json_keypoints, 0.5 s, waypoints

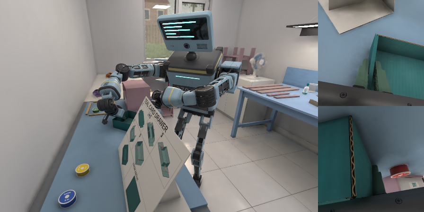R 483 -312 33, -68 -8 -73, 12 -99 0, 7. L 508 -93 41, 70 6 -71, 10 -100 1, 11. Base. Camera 1154 383 509, -79 -48 -38, -53 85 1
{"right": {"points": [564.6, -302.0, 120.1, 481.3, -298.4, 32.9, 484.3, -324.8, 32.9]}, "left": {"points": [423.8, -100.4, 126.3, 509.8, -108.8, 41.6, 506.7, -77.6, 41.2]}, "base": [0.0, 0.0, 0.000]}

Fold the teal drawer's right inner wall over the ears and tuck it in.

{"right": {"points": [564.4, -302.5, 108.7, 477.7, -299.8, 24.6, 481.2, -326.9, 24.6]}, "left": {"points": [426.3, -101.8, 124.8, 512.2, -105.6, 40.0, 509.4, -79.9, 40.0]}}
